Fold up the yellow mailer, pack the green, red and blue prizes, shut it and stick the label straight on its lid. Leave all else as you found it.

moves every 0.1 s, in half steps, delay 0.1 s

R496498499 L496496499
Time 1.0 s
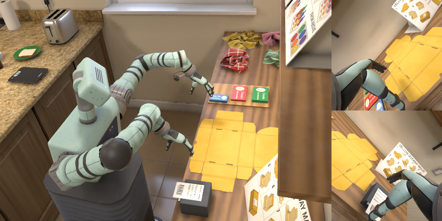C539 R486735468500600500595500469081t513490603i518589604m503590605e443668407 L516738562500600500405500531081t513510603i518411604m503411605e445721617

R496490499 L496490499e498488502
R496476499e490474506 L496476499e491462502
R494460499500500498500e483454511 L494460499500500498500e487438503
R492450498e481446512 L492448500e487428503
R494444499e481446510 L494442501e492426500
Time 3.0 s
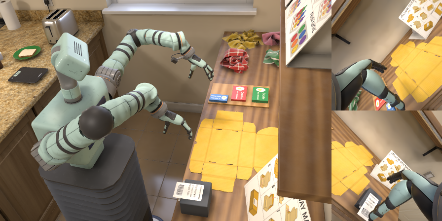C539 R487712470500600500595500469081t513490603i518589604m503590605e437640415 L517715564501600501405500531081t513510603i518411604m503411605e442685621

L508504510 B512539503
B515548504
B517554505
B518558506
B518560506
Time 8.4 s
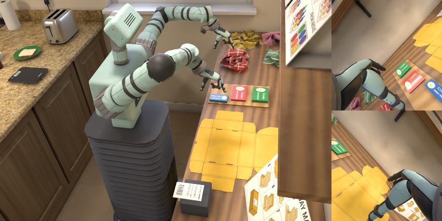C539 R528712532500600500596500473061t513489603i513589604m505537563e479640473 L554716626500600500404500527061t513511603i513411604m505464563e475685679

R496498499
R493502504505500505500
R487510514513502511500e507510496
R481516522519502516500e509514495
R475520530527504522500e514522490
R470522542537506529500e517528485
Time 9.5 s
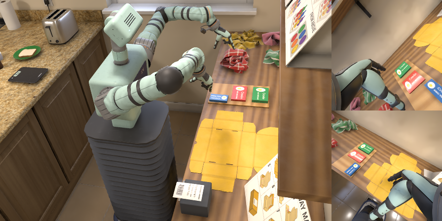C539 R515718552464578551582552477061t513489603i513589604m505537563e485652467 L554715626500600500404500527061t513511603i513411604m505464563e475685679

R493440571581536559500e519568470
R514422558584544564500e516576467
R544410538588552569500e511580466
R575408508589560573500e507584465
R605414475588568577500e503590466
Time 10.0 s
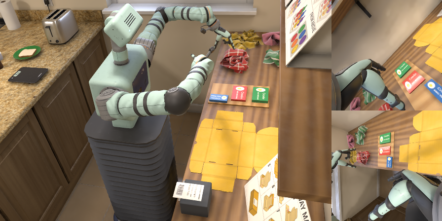C539 R516698572471497596535593513061t513489603i513589604m505537563e489669460 L554716626500600500404500527061t513511603i513411604m505464563e475685679

R629436441585574582500e497590468
R644474406581578590500e491594467
R648514374576580593500
R639560351570580597500
R619598336563578601500e475588476
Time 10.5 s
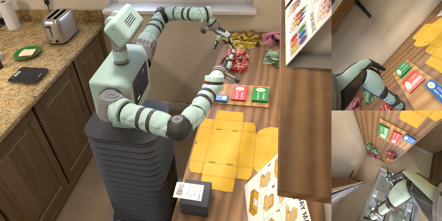C539 R556685552562446557495569572061t513489603i513589604m505537563e487692451 L554716626500600500404500527061t513511603i513411604m505464563e475685679

R588628332557574600500e469584478
R555646338552570598500e468574482
R524650346547562595500e469564484
R495642362544552592500e469556486
R472630383542544586500e470548490
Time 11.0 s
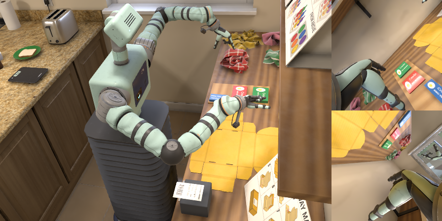C539 R579723506597519485511523597061t513489603i513589604m505537563e479712444 L554715626500600500404500527061t513511603i513411604m505464563e475685679

R455614405543536579500e470538490
R444594424543528573500e473532491
R436576441543520565500e475530490
R435556454540512555500e475526492
R440542463540508547500e478524494
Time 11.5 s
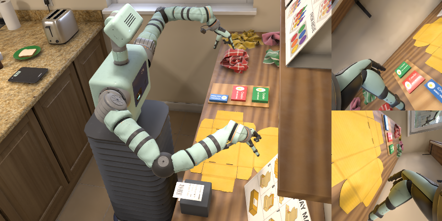C539 R566755482551584483532499595061t513489603i513589604m505537563e470723440 L554716626500600500404500527061t513511603i513411604m505464563e475685679

R445528474538506539500e480520495
R451518480534504532500e482518497
R458510483530502525500e485514498
R467504486526500520500e489510499
R475500490520500513500e494508500
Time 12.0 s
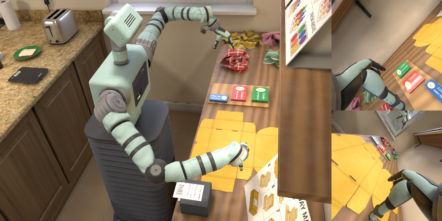C539 R550763475517597515541479589061t513489603i513589604m505537563e463729438 L554715626500600500404500527061t513511603i513411604m505464563e475685679

R484500494512500507500
R491498496505500505500
hold
hold
hold
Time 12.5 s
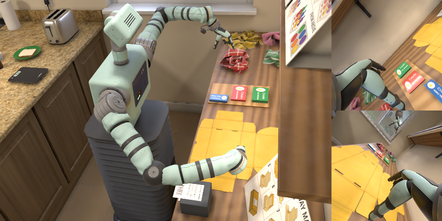C539 R547764475511597523542474587061t513489603i513589604m505537563e463729438 L554715626500600500404500527061t513511603i513411604m505464563e475685679

hold
R496496499
R494494500
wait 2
R510536499t500501500i500499500 L504522463497522497500t500499500i500501500
R520572499502498499500t500506501i500494501 L513548428493542496500t500494501i500506501e529466484
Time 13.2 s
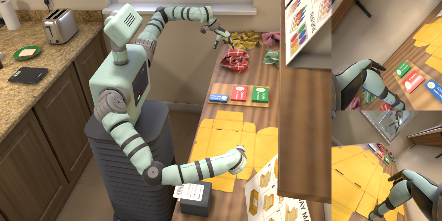C539 R547763475511597523542474587061t513489603i513589604m505537563e462729438 L554715626500600500404500527061t513511603i513411604m505464563e475685679

R522578498t500509499i500489497 L518554424490546494500t500491499i500511497e541502484
R520570499t500512494i500485489 L518550429490544494500t500488494i500515489e551572490
R511542501t500513488i500487487 L515552421490546494500t500487488i500513487
R501512502t500511488i500492490 L516554417490550493500t500489488i500508490
Rt500504493 L516554417490550493500t500496493
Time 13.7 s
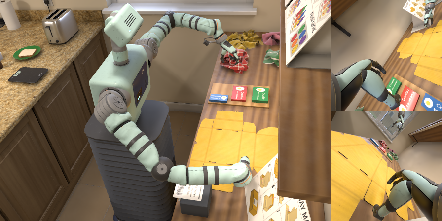C539 R552781475511596524541473587037t513504599i513571595m505537563e469735448 L559730606503600493423507563037t513496599i513429596m505464563e487694675

Rt500503497i500501500 L516556415492550494500t500497497i500499500
Rt500503499i500497499m500500499 L515556413492550494500t500497499i500503499m500500499
Rt500500499i500499500m499500500 L518556414490550493500t500500499i500501499m499500500
Rt500501499i500499499m499500500 L518556416490548493500t500499499i500501499
R498496501i500501500m500500501 L517556419492548494500i500499500
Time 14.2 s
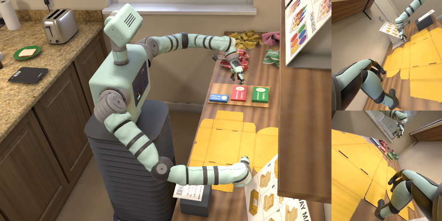C539 R552782475511596524541474587029t513510591i513567591m505537562e468735448 L565746583502598483462517591029t513490591i513433591m505464562e503719659

L517556419492548494500
Rm501500500 L517560420492546492500m501500500
L519570434494536493500
L522582450496524495500
L520586467497512497500
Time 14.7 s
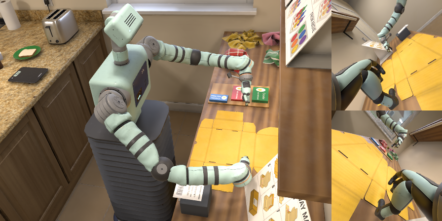C539 R552782474511596524541474587029t513511591i513568591m506537563e468735448 L571764561498597475504525597029t513489591i513433591m505464563e514732634

L518580483
L509552493
L502516499
hold
hold
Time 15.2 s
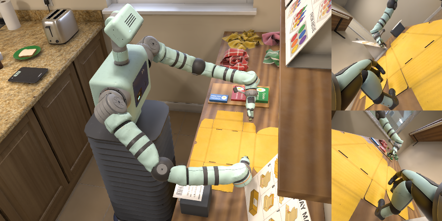C539 R552782474511596524541474587029t513511591i513568591m506537563e468735447 L575781556497596474510526596029t513489591i513433591m506464563e516736621

hold
hold
hold
L497494503
hold
hold
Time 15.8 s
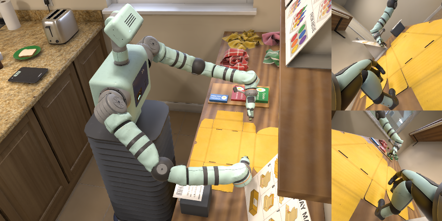C539 R552782474511596524541474587029t513511591i513568591m506537563e468735448 L575781556498597474509526596029t513489591i513433591m506464563e516736621

L498496501
hold
R500506500 L499502498
R502528499 L501518496
R504542499498502501500 L502528493502500499500
R502538501 L502530493
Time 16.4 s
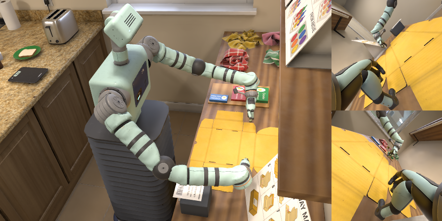C539 R553786474511596524542474587029t513511591i513568591m506537563e470735449 L575784556498597474510526596029t513489591i513433591m506464563e516737619

R499524502 L501528496
R497510503499500498500 L498522499
L496514499
L499506498
L500506500
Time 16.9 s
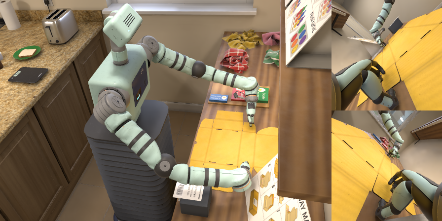C539 R553790474512597523542475587028t512512590i513568591m506537563e471736452 L575790555498597475510525596028t513489590i513433591m506464563e516737614

hold
hold
R502502508 L498500492
R504498513 L496496485
R504498515t502499500 L496496485
R501496512 L495496489
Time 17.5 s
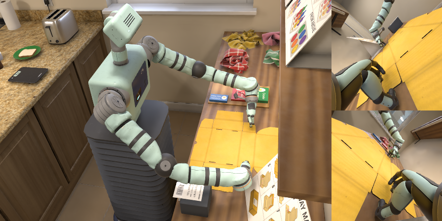C539 R554790476511597522542475587028t513511590i513568591m506537563e472736453 L575790553498597475510525596028t513489590i513433591m506464563e516737614

R497492511t501500500 L494492493
R497488511 L494486493
R498482509t501502500 L495480491t500497499
R499476511t501504499 L493476490t500496499
R501468518t500505499 L492468486
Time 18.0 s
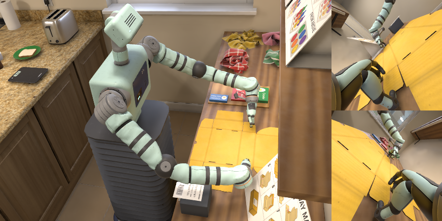C539 R554788477511597523542475587032t513507592i513568591m506537563e471736452 L575787552498597475510525596031t513492592i513433591m506464563e516737615

R504462524t500506498 L490462478t501495498
R508462535 L489462468t501494498
R510468543t501508497 L486466458t502493497
R512478551t501509497 L484478450t502493497
R515490554 L484494448t503493498
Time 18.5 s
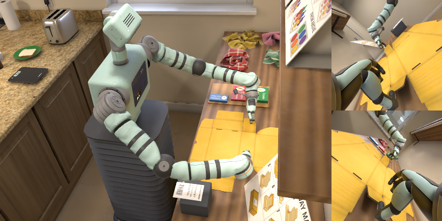C539 R555777482512597521542476587031t512509591i513568591m506537563e472733450 L573776546499597476510524597029t511490590i513433591m506464563e518735615

R517506555t503506498 L486508450
R518518551504500501500 L490516451t504501500
R517524545508500498500t503497501 L489522453493500504500
R513524540513500496500t503493502 L489526460487500504500t503509503
R511512539515500494500t501494502 L487516462484500502500t501507502
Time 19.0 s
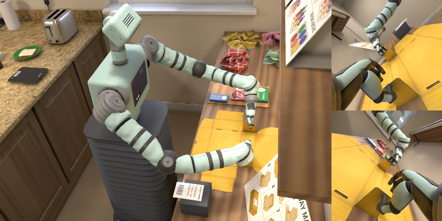C539 R559777494512596524542474587022t514518588i513568591m506537563e475735455 L570776535498597474510526596022t514482588i513433591m506464563e518736610

R501514535512500492500t500494501 L483514469484500500500t500506501
R498518530512500492500t499494501 L483518476485500500500t499504501
R500524523512500492500 L487524483487500499500
R502526514511500495500t499497500 L494526487488500501500t499502500
R502524508507502496500 L497524490490500501500t499501500
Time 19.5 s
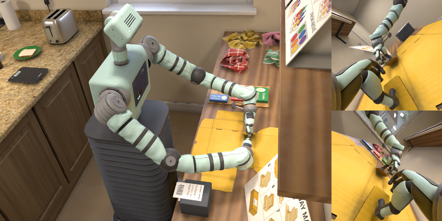C539 R561783503517592536539460583029t514510591i513568591m506537563e476740463 L568783526496592461510539592030t514490591i513433591m506464563e514741603

R501512504503502497500 L497514497t499500500
R496494499500500500500 L497496505
R479460485493500504500t499500500 L492460525508500500500
R460430469485500506500e464486423 L482428547516500498500t499499499
R434436464485500506500 L464436564518500497500
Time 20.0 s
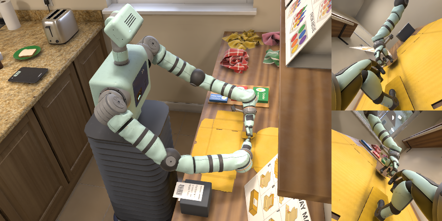C539 R560783502518591537540459582030t513509591i513568591m506537563e474741462 L567783527496591460509541591030t513491591i513433591m506464563e513742605

R413458462488498508500t500501500 L449456577515500500500t500499500
R404476462490498507500t500502500 L438476584513500501500e478496600
R401492465491500507500 L434492583511500501500
R399506474495498505500 L430506577507502502500
R397516481497498503500 L424516571504502501500
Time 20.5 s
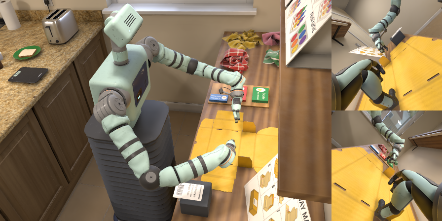C539 R538773492513596525542472586029t513511591i513568591m506537563e455739440 L554773548499596473509527596029t513489591i513433591m506464563e508741633

R397526487 L420526564
R398532493 L417530560
R398534497 L417534558
R406530497 L422532555
R441518498 L451518534
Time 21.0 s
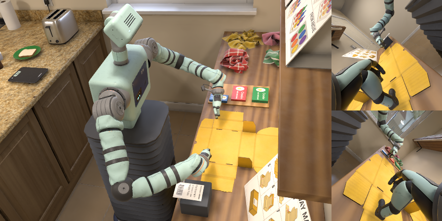C539 R510781488513596523542474587028t513511591i513568591m506537563e429740432 L532780565499597475509525596029t513489591i513433591m506464563e489744653

L482504511
R498500501
L502500499
R498500501 L500500500
R493512504 L494512502
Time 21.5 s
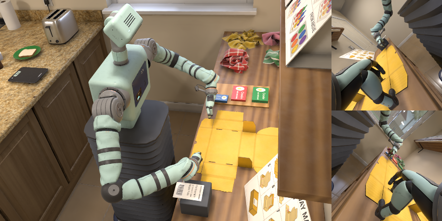C539 R503783488512597523542474587028t513511591i513568591m506537563e423740431 L526783569498597475510525596029t513489591i513433591m506464563e484744657

R490524507 L490526501500502500500
R492526508 L491526498
R494522510 L493522496
R499512511500502500500 L493514491
R501502512 L495502489
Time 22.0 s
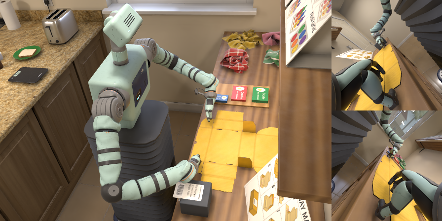C539 R502789490512596524542474587028t513511591i513568591m506537563e422743434 L525789569498597475511525596029t513489591i513433591m506464563e482746655

R501500510 L495498491
R501498510 L496498493
R500494508 L496494493
R500490508 L496490493t501498499
R502482508t501502499 L495482491
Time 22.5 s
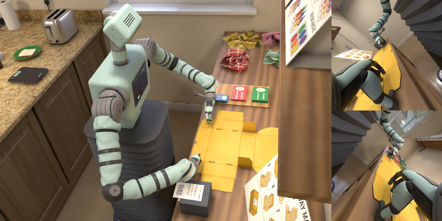C539 R502789491512597523543474587030t512509591i513568591m506537563e422744434 L524789567498597475511525596031t513491591i513433591m506464563e482747654

R501476510t501503498 L495476489t501496498
R502470516t501505498 L494468485t501495498e507500496
R504462524 L490462478t500494498
R507462533t502507497 L487464468
R512468542t503508497 L486470458t501493497
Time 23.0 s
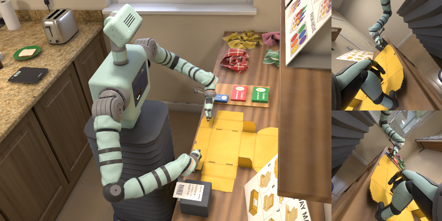C539 R503783493512597522543475587033t511506592i513568591m506537563e424741432 L524783565498597476511524596032t512493591i513433591m506464563e485745655

R513478548t503509497 L484478450t502492497
R515492554504500501500t503509497 L483492447t502491497
R517508555t504507497 L487508446
R518518551t505501499 L490518449t504499500
R519522545510500497500t506495502 L491522453490500503500t504505502
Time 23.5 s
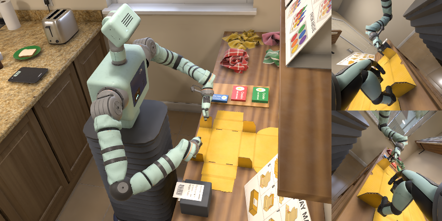C539 R505774504512597521543476587019t510520587i513568591m506537563e433741433 L520774555499597476511524597019t511480587i513433591m506464563e491745650

R516516543515500494500t504492503 L490520455485500504500t503509503
R508510537514500492500 L486512464484500502500t501506502
R503516532512500492500t500495501e491534536 L484516471485500500500t500505501
R501522527512500492500t499496501e487532535 L485522475485500500500t499504501
R504524522511502495500t498496500 L490526480488500501500
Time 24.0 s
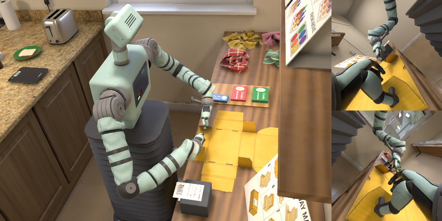C539 R509781516516593533541464584027t516513590i513568591m506537563e433752443 L517781543496594465510535593027t515488590i513433591m506464563e486755641

R504526513509502495500t498497500 L496526487490498501500t499502500
R502524508509500495500t498498500 L498522492490498501500
R499514504505500496500 L497512497t499501500
R499496498499500498500t499499500 L501496502
R507464479493500504500t499499500 L518464514508500498500e525484508
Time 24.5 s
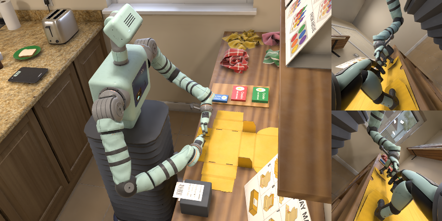C539 R510786519519590539540456581030t513510591i513568591m506537563e431755447 L516786540496590457509543590029t514490591i513433591m506464563e482758639

R517434456486500508500 L539434529516502498500t499500500
R528438436482496509500t500501499 L558438538520504499500
R535458424482492509500t500502500 L570458543520506499500t500499500
R539478417482492509500 L579476546522508496500
R541492414481490507500 L582490550520510497500
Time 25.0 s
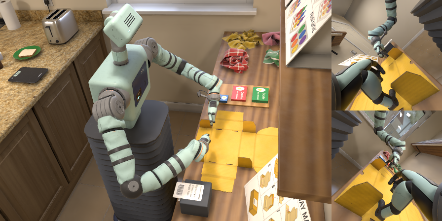C539 R516774505512595527540470587029t513510591i513568591m506537563e440743436 L529775548496596471513530595029t513490591i513433591m506464563e496747643

R533504410484488509500 L576504558518512499500
R522516409489490511500 L568516566516510504500
R508526409491490513500 L560526573514510506500
R500534409493490512500 L550532577512510507500
R497538407495490514500 L547536578510510507500
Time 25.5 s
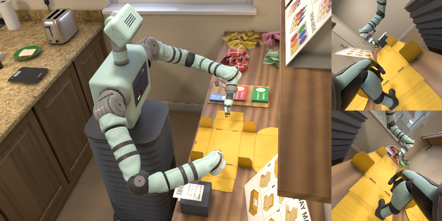C539 R524778479501599516533485593028t513511591i513568591m506537563e448733432 L549778566492599487522515596029t513489591i513433591m506464563e507736642

R495534416497490513500 L543534573508510508500
R496520449 L525520545507506504500
L506506515
L498498501502500499500
R496498501498500501500
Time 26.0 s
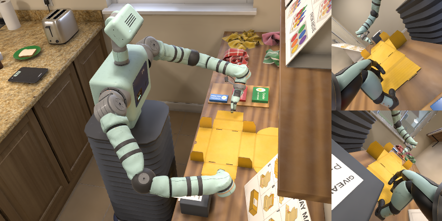C539 R523785462492599514528489595028t513511591i513568591m506537563e452732433 L558785581486599494528510595029t513489591i513433591m506464563e510733640

hold
hold
hold
L498498501
R499496502
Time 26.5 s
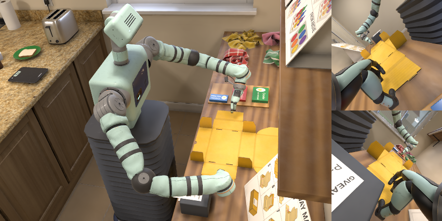C539 R523785462491599514528489595028t513511591i513568591m506537563e452731433 L558785580486599494528510595029t513489591i513433591m506464563e511733639

L496500501
R499498502
hold
hold
hold
R498518501504500499500 L498510499498500501500
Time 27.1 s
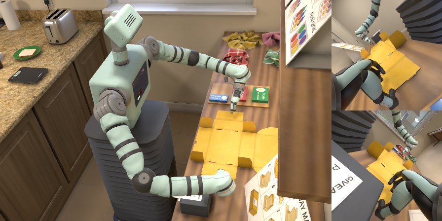C539 R523785462491599513528489595028t513511591i513568591m506537563e452732433 L558785580486599494528510596029t513489591i513433591m506464563e510733639

R497536503506500498500 L496524499496500501500
R501526510504500499500 L495524497496498501500
R502506514 L496516495496498501500
R502500516 L496508493
R502498514502500499500 L493502491
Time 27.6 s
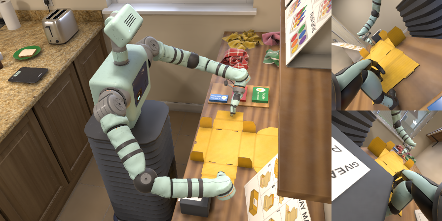C539 R524791464492598516528486595028t513511591i513568591m506537563e453735436 L557790579485598491527513595029t513489591i513433591m506464563e510736637

R500492508510500497500 L493500490
R499486504517500493500 L494498487498500501500t500499500
R499480502521500492500 L495494489490500503500
R499474504519500495500t499503498 L496488493481500505500t499497499
R501468510 L495480495479500506500
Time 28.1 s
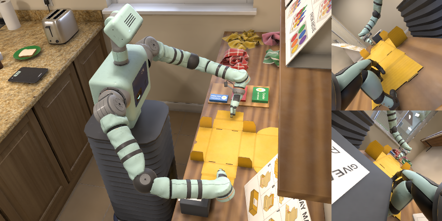C539 R524788466495596526527476593031t513508592i513568591m506537563e452736436 L557790577484598488527516595031t514492592i513433591m506464563e509737636

R503464518t499505498 L495472495481502505500t499495498
R506460528t498505498 L495468489t498494497
R508456537498498501500t498506497 L493466483
R512460551496498501500 L490460472500500500500t497493497
R511472549494500502500t498506498 L487458462502500499500t498492497
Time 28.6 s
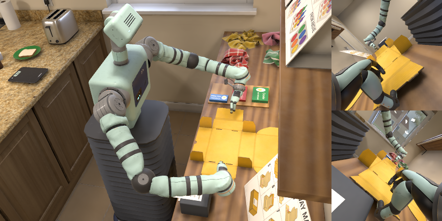C539 R525778469496596528527474593031t514509591i513568591m506537563e452733434 L556783576481595477527527592032t514492592i513433591m506464563e509736638

R496496495493500504500 L484464448504500499500
R482510436493500504500t500499500 L487470454506500498500t500499499
R483506445496500501500t501497501 L501484510508500498500t501503501
R490498480 L514500565510500497500t501504501
Rt501498501 L512504557506500498500
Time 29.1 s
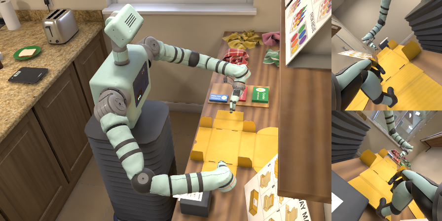C539 R525777466494597522528480594026t512513590i513568591m506537563e452730432 L555776570483597483527522594025t512486590i513433591m506464563e511734639

hold
Rt500499500 L501498504
hold
hold
hold
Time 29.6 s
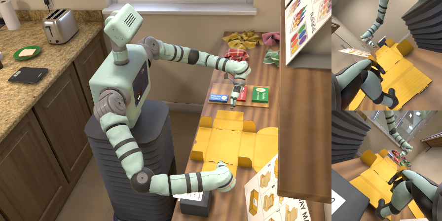C539 R524777466494597522527481594028t513511590i513568591m506537563e452730432 L557776577483597485527519594028t513489590i513433591m506464563e510732641

R496496501
R496496501 L496496501
L496496501
hold
hold
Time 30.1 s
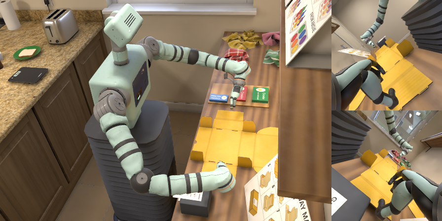C539 R524776466494597522527481594028t513511590i513568591m506537563e451730432 L556776577483597485527519594028t513489590i513433591m506464563e510732641

R490522486494500502500 L503526520506500498500
R485542477488500503500 L510554537512502497500
R495532495 L506562521
R503514520 L497554497
R504506524 L494532485
